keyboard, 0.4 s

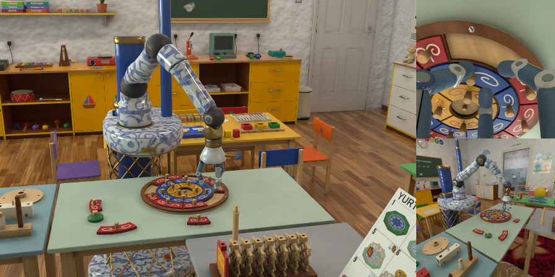R 25 667 1527, 0 100 1, -62 1 -78, 32, tips 0 -24 147, 21 12 147, -21 12 147. Base. Camera 1480, 0 31 95, 100 -1 0

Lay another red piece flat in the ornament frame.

> a31 f1 s100 e35
